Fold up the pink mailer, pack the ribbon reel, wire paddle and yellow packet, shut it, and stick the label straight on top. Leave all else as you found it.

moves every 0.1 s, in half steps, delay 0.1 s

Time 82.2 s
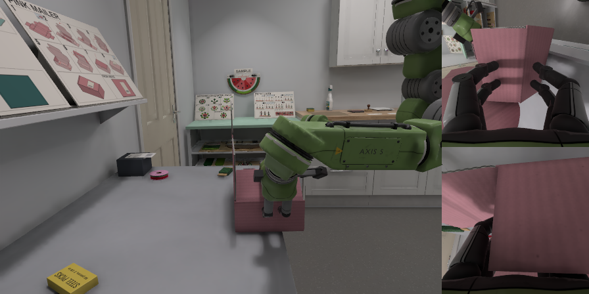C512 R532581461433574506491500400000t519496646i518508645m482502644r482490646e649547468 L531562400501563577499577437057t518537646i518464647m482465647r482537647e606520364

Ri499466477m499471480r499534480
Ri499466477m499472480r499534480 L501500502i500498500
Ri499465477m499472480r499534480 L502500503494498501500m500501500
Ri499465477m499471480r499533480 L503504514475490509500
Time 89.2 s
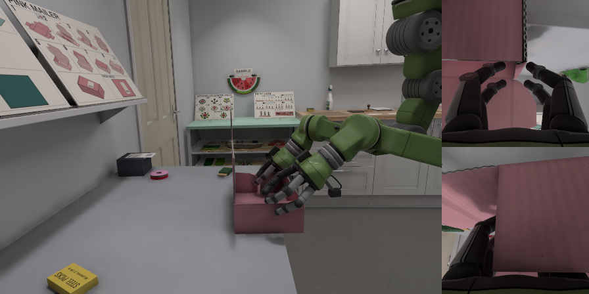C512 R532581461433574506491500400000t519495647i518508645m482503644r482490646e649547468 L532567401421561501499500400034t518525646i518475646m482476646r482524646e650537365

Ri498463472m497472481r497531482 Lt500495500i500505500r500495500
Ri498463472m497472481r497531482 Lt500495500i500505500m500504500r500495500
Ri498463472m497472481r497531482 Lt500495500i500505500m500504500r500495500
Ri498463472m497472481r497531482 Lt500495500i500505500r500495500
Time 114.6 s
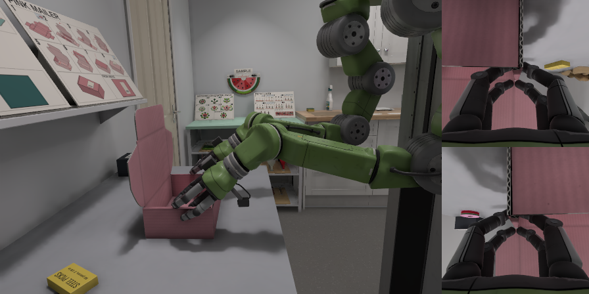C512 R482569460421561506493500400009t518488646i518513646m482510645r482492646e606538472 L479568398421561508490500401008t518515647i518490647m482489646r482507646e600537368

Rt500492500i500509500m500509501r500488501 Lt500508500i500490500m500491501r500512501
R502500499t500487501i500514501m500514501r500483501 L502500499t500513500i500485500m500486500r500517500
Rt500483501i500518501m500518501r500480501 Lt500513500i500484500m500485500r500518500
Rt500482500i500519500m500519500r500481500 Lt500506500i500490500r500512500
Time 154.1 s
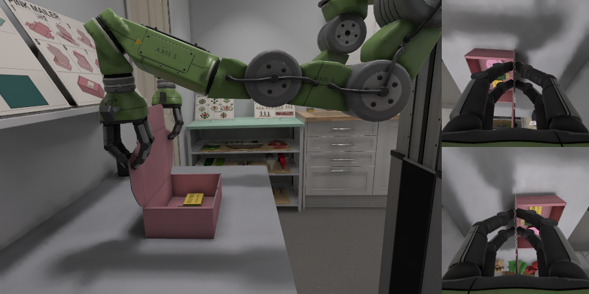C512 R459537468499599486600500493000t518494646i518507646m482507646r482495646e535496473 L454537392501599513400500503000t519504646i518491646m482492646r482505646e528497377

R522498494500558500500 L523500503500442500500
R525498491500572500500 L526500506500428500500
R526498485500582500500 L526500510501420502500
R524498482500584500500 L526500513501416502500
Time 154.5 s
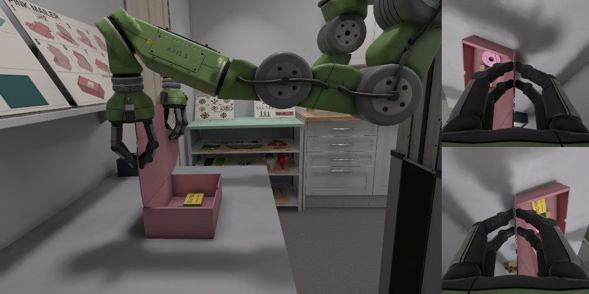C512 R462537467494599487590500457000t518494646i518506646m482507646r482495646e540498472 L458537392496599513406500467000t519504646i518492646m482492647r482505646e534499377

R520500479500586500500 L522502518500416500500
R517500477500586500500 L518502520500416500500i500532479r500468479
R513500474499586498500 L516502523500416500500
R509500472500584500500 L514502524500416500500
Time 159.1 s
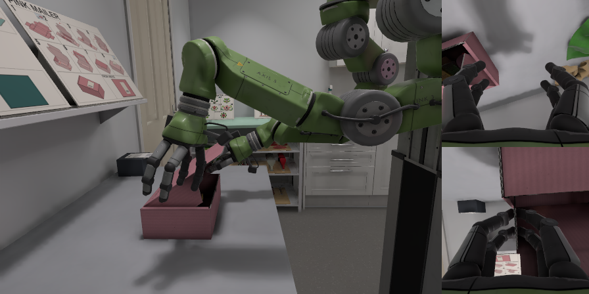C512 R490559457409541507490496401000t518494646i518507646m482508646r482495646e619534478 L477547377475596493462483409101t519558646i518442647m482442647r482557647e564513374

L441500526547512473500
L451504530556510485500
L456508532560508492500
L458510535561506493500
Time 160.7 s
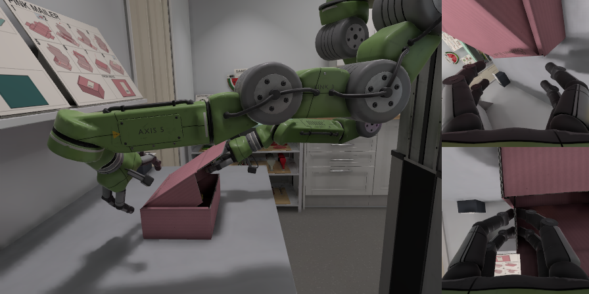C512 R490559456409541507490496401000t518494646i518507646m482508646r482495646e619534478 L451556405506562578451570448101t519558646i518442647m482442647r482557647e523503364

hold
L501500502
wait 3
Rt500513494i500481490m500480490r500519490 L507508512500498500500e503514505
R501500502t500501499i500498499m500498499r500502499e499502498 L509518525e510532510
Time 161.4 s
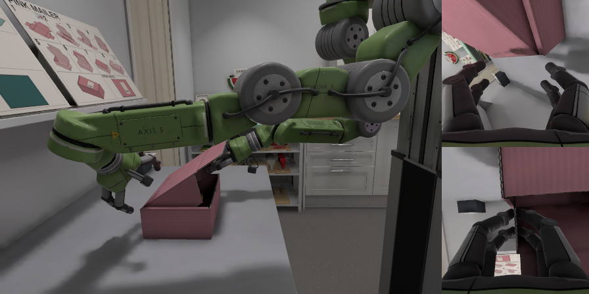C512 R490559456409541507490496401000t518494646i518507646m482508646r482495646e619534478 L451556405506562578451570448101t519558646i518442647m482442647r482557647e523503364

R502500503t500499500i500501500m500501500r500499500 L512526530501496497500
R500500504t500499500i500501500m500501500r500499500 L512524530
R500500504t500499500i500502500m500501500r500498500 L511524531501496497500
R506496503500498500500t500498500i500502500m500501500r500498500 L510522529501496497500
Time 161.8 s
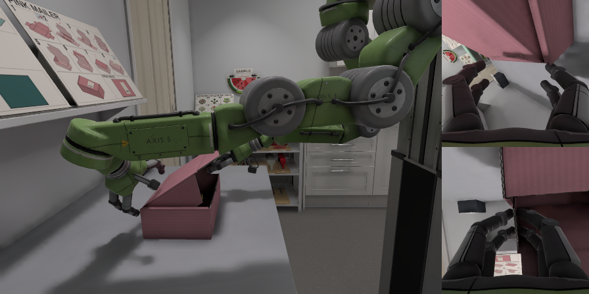C512 R490559457409541507490496401001t518492646i518508647m482511647r482494647e619534478 L453560410505562579453571447101t519558646i518442647m482442647r482557647e525509367

R532480500504496495500t500492500i500509500m500507500r500490500 L506514519499498498500
R563462497507494492500t500486500i500514500m500514499r500485500
R585454491499498494500t500489500i500512500
R588458485486506496500i500507500m500506500
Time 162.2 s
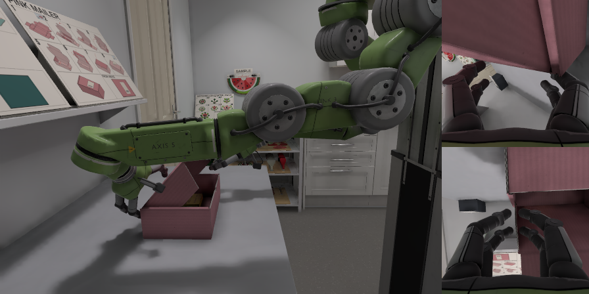C512 R495556457410544506493499400016t518484646i518516647m482517647r482486646e624530481 L453564414505562579455572447101t519558646i518442647m482442647r482557647e527511368

R573466466468516500500t500498500
R552472450453524502500
R535474441443528505500r500499500
R528474440441530506500
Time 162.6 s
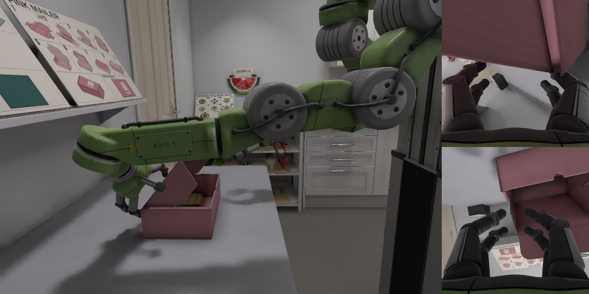C512 R510549451411546505484480403030t518477646i518523647m482523647r482478647e627529493 L454563414505562579455572446100t519558646i518442647m482442647r482557647e526511368

R523472443441530506500 L502498499500500500500
R518468446441530506500
R513466449441528506500
R511466450441528506500
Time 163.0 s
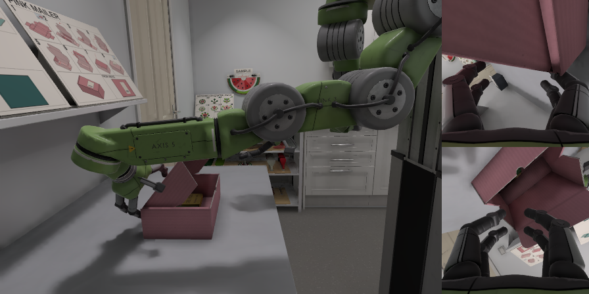C512 R515543440411545505467443425030t518477646i518523647m482523647r482477647e616532497 L453563414505562578455572446100t519558646i518442647m482442647r482557647e526511368

R505466449441528506500
R497464446441528506500
R482458439446528505500
R465452430449526504500
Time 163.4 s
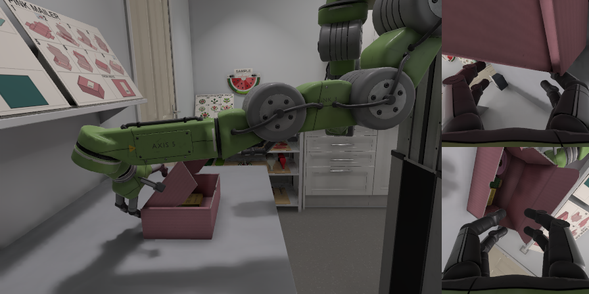C512 R515536429410543505458417462030t518477646i518523647m482523647r482477647e607536490 L454563414505562578455572446100t519558646i518442647m482442647r482557647e527511368

R453450425454522501500
R449452430461518499500
R466468457475510500500
R488486484
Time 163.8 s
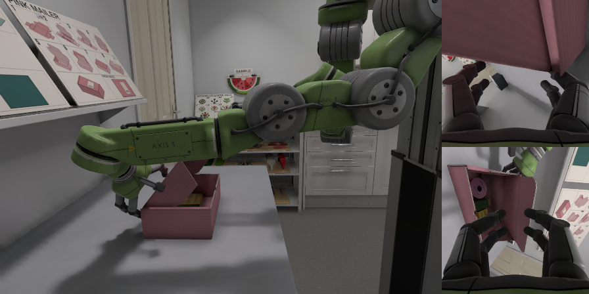C512 R507527415410544506456410498030t518477646i518523647m482523647r482477647e596537470 L453563414505562578455572446101t519558646i518442647m482442647r482557647e527511368

L504498502
hold
hold
hold
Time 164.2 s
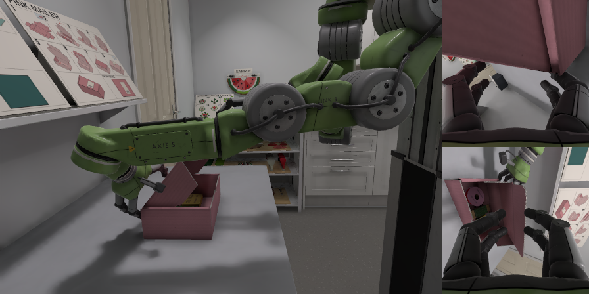C512 R505525413410544505456410503030t518477646i518523647m482523647r482477647e594537467 L454563414505562579455572446100t519558646i518442647m482442647r482557647e527511368

R501502502
hold
hold
hold
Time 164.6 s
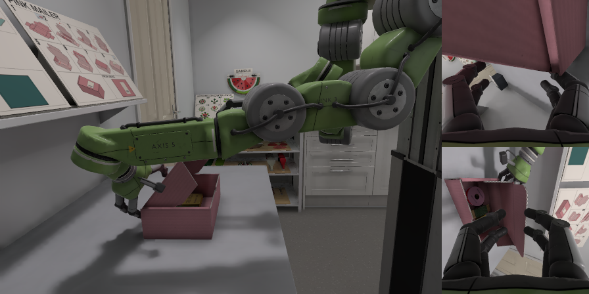C512 R505526413410544505456410502030t518477646i518523647m482523647r482477647e594537467 L453564414505562579455572447101t519558646i518442647m482442647r482557647e527511368

R470484501498500480500t500505500i500495500m500495500r500505500
R440472499497500463500 Le500508500
R434488501496500465500t500505500i500495500m500495500r500505500 L502500499501498497500
R453518502500498479500t500505500i500495500m500495500r500505500
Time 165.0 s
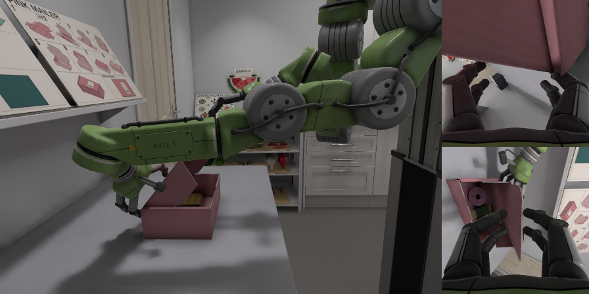C512 R499523413416555505445416503023t518481646i518520647m482520647r482480647e589533460 L454563414505562578455571446100t519558646i518442647m482442647r482557647e527511368

R477524504t500505500i500495500m500495500r500505500 L503498501499498498500e502506499
R495508503499500498500t500505500i500495500m500495500r500505500 Le503508501
R504502502t500505500i500494500m500495500r500505500 L506496503
Rt500505500i500494500m500495500r500505500 L505498502502498499500
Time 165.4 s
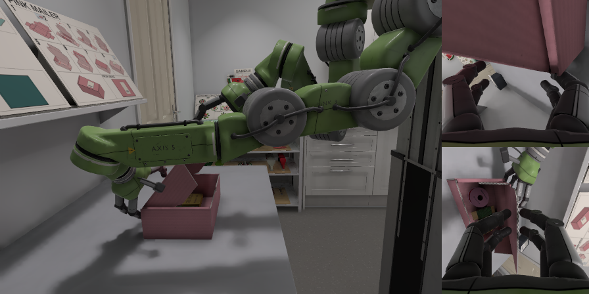C512 R492527413422562504438422503012t518487646i518514647m482515647r482486647e584532457 L453564414505562578457572446100t519558646i518442647m482442647r482557647e527513368

Rt500505500i500494500m500495500r500505500 L503500501501498497500
Rt500505500i500499500m500495500r500505500
R500502500t500504500m500494500r500505500
Rt500503499i500492497m500494498r500506498 L503498501
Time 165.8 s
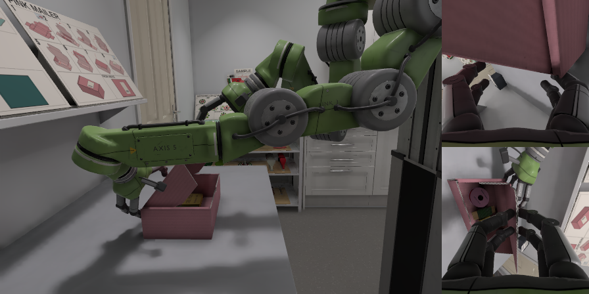C512 R492526413422562504438422504001t518493647i518510647m482509647r482491647e584532457 L454563414505562579458573446100t519558646i518442647m482442647r482557647e527513368

Rt500512493i500478489m500481489r500518490
R501504502500500504500t500520488i500467480m500469480r500528482
R508512502501500522500t500522486i500465477m500467477r500531478
R517522502503500542500i500466478m500467478r500530480
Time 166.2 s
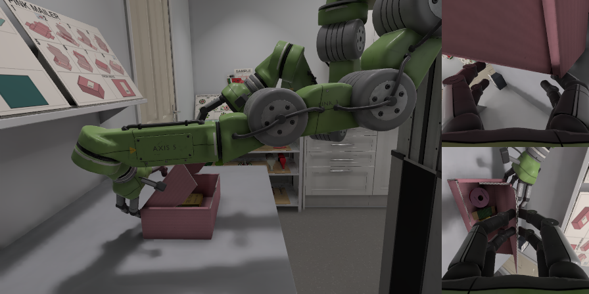C512 R492527413421562504438421504000t518495646i518508646m482507646r482494646e584532457 L454563414505562579458573446100t519558646i518442647m482442647r482557647e527513368

R522528502503500554500
R520528503505500557500r500529481
R511528503504502560500t500520488
R502530503504500560500
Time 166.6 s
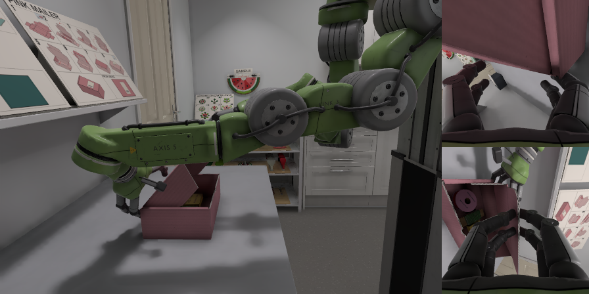C512 R495531413406534505466406502000t518496645i518508646m482508646r482495645e594540468 L454563414505562579458573446101t519558646i518442647m482442647r482557647e527513368

R498536501505500557500 Lt500499501
R498542501504500553500
R495544498504500544500
R491544500503498533500r500527482 Lt501496501
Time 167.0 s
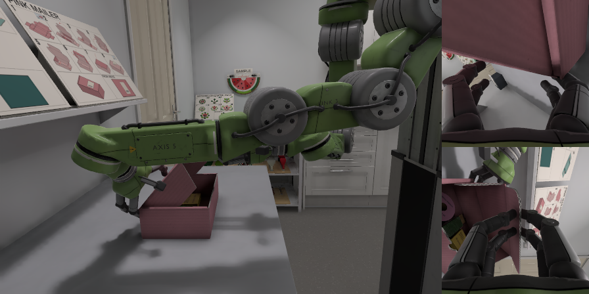C512 R496535413400496506504400500000t518496644i518509647m482509647r482496645e599546474 L454563414505562579458573446103t518561646i518442647m482442647r482557647e527513368

R488538500502498520500m500465476r500527483 Lt501495501
R488536500500500509500 L505502502499498498500
R490532499m500466478 Lt501495501
R491528500
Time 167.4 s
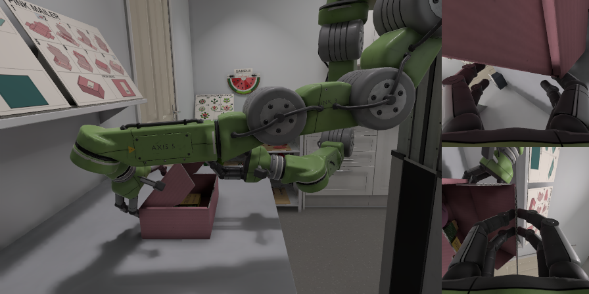C512 R495542413402479505521402498000t518495645i518508646m482508646r482495645e598549474 L453563414505561579458573446103t518560647i518441646m482442647r482557647e527513368

R494518501 Lt501494501
Rm500468479r500530481 Lt500494500i500502500
hold
hold
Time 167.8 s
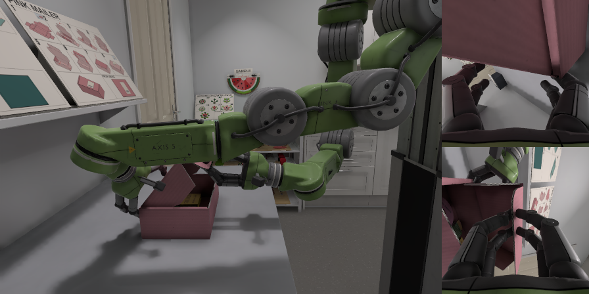C512 R494546413402479505521402499000t518494646i518507645m482507645r482494646e598550473 L453563414505561579458573446102t518559647i518441646m482442647r482557647e527513368

R495504503500498496500t500512494i500482491m500483491r500516491
R494504506499496494500t500501500i500499500m500499500r500501500 Lt501495501i500503501
R494502506499498489500t500499500i500501500m500501500r500499500
R494500506499500487500t500499499i500501500m500501500r500499500
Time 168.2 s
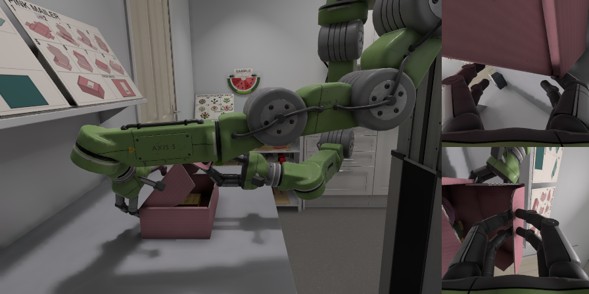C512 R493546413402480504520402499000t518493647i518507646m482507645r482493646e598550474 L453563414505561579458573446101t518558646i518441646m482442647r482557647e527513368

R495502503499500482500t500499499i500502500m500501500r500499499 L505502502
R495504503498500480500t500498499i500502500m500502500r500498499 Li500504501
R495508503498500476500t500491500i500510501m500510501r500490500
R497510502499500473500t500484500i500517501m500517501r500483500 Li500505501
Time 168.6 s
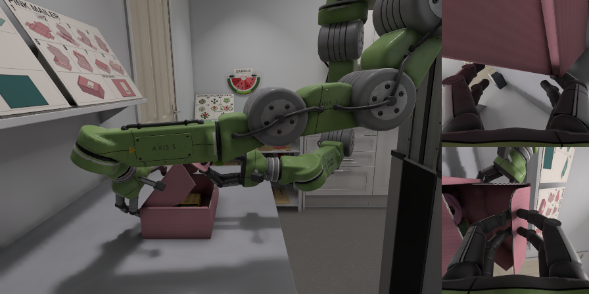C512 R492547413400491504509400499004t518490646i518510645m482510645r482491646e599549474 L453563414504561579459573446101t518557647i518440646m482442647r482557647e527513368

R498516501499500470500t500485500i500521500m500521500 L505502502498502501500
R500518500498500469500t500492500i500518500m500517500 L508502502499502503500t501497500
R501518502498500469500i500512500m500512500 L510502501498504505500t501498500i500506501
R503516501498500469500r500499500 L510504501498504505500
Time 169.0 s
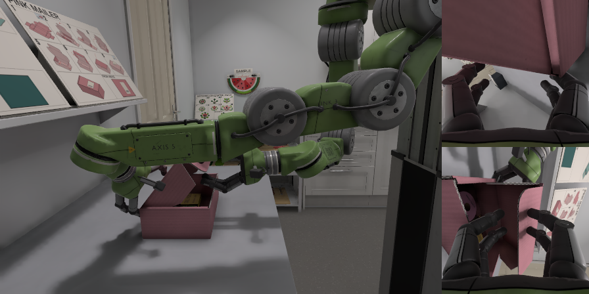C512 R492551413401510504490401500041t518474646i518531646m482531646r482475646e599547474 L453563414505561579458573446099t519556647i518441647m482442647r482557647e527513368

R505520502498500469500i500501500m500501500 L512504500499506507500
R507524501498500469500i500497500m500497501 L513504499500508509500
R507526501498500469500i500495500m500494501 L513504499500510512500t500499501
R507524501498500469500i500493500m500492501 L513506499500510512500i500504500
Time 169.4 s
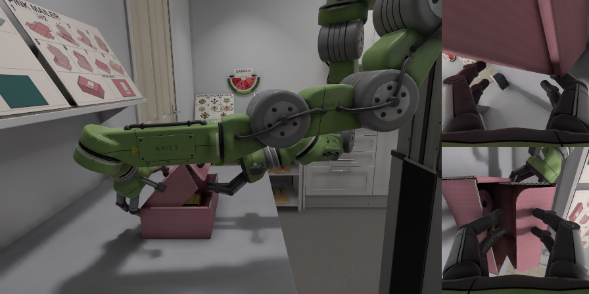C512 R494555413405530504470405501047t518474646i518537646m482537646r482474646e598545473 L454563414504561579453571448098t519557647i518442647m482442647r482557647e528514368

R505516502499500478500i500492501m500491501 L512504500499508507500t500499500
Rm500491501 L507504501t500499500
Rm500493501 Li500501500
Ri500498500m500495501
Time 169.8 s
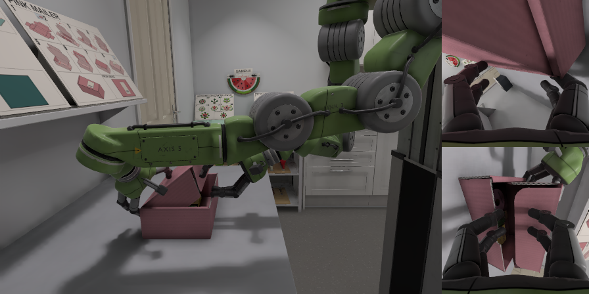C512 R495559413410543504457410501039t518474646i518528647m482529646r482474646e597544472 L456563414505562579446568450097t519557647i518445647m482442647r482557647e529515368

R501504502 L505502502499502503500i500501500
R509512500499500489500i500499500 L509504500500506509500t500500499i500501500
R516522500498502480500i500499500 L513504499502512515500t500501500i500499500
R516526500499502478500i500499500m500501500 L515506498501514518500
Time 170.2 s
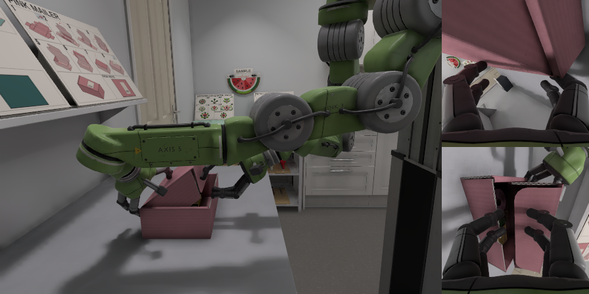C512 R496560413411545504455411502037t518474646i518526647m482524647r482474646e597544472 L456563414504562579444567451097t519557647i518444647m482442647r482557647e530516368

R514526501499502478500m500502500 L515504498501514518500
R512524500498500480500m500503500 L513504499500514516500
R510522501499500482500m500504500 L512504500499512514500
R508518502499500487500m500504500 L512504500501512513500
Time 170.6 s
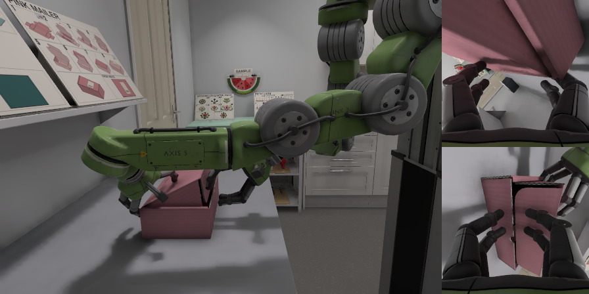C512 R499566413419558504442418503035t518474646i518524646m482524646r482474646e597543471 L458564413504561579433560457099t519558647i518443647m482442647r482557647e532518368

R505514502500500488500i500502501m500505501 L512504500501510513500i500499500
R503508501
Ri500503501m500506501
R500500500
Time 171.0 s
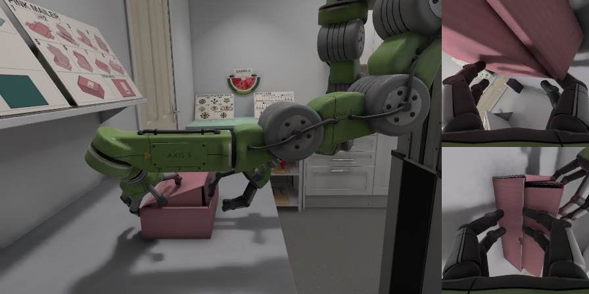C512 R500569413423564504436423503035t518474646i518524646m482524646r482474646e596543470 L459564413504562579426555461100t519558647i518442647m482442647r482557647e534520368

Rm500506501
R501498502m500506501
R508494502i500503500m500507501 L502504503500504504500
R520490507 L502504503499506507500
R535476521 L506506503501510513500
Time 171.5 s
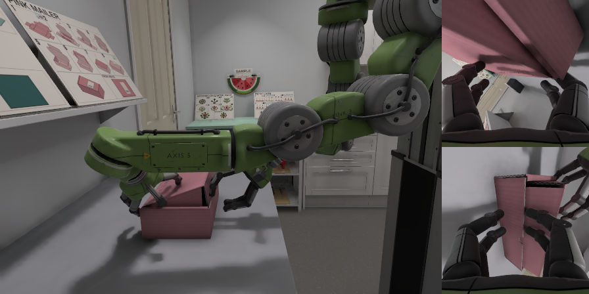C512 R502569413423564504436423503037t518474646i518526647m482528647r482474646e596543471 L459565414504561579425554462101t519558647i518441646m482442647r482557647e533519368

R544468542i500499500m500499500 L513506502499512519500
R534470573499500503500m500495500 L516508500500514521500i500502501
R516480597500500504500 L516506500500516521500i500503501
R500482610 L513508499501518522500
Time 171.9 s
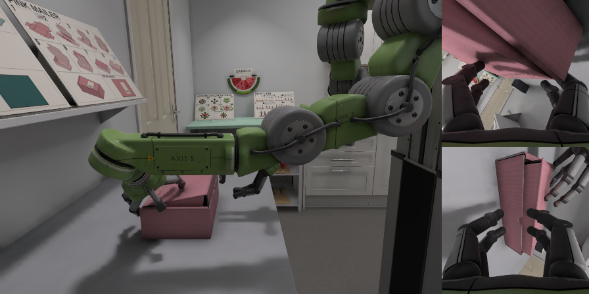C512 R508564424423563503437423503037t518474646i518527647m482529647r482474646e603541479 L461566414504561579416545469102t519558647i518440647m482442647r482557647e535521369

R493476610500502500500 L513510499499518523500
R482462602501502493500 L511510499500516521500
R469448591499502487500 L511506499500512516500i500503500
R456442585499502478500e465498435 L508504498500508512500
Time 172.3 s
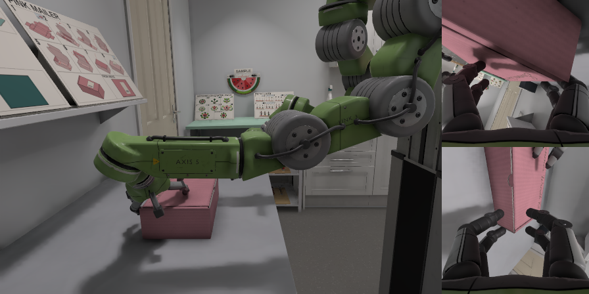C512 R506558446425566503434425503036t518474646i518526647m482526647r482474646e616537484 L463567414504562579408533479101t519558647i518442647m482442647r482557647e537524369

R445446582498500471500e420498432 L505506497499506507500
R433456581498500469500
R425468579498500469500 Li500502500
R418480574499500470500
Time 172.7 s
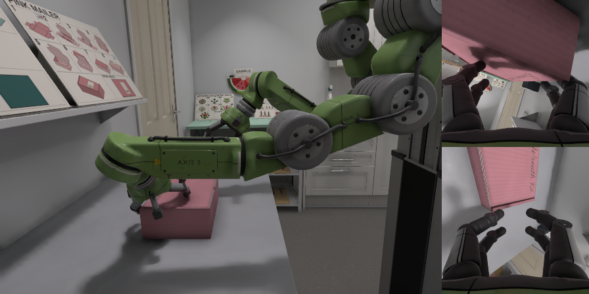C512 R494549462439579502421439504036t518474646i518526647m482526647r482474646e603536471 L463567414504562579406530482101t519558647i518441646m482442647r482557647e537524369

R413484570500500475500
R418488574499500489500
R428492580499500507500 Li500504501
R435498585501500518500
